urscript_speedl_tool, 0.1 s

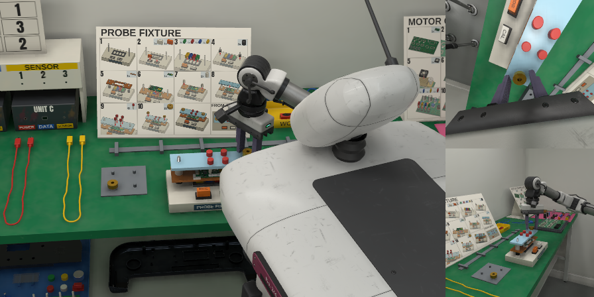R 96 1091 1463, -1 100 0, -71 -1 70, 39. Camera 1205, 2 60 80, 100 -3 0

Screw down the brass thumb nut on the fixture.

speedl(in_tool([0.007, 0.004, -0.001, 0.00, 0.01, -1.16]), a=5)
rq_move(166)
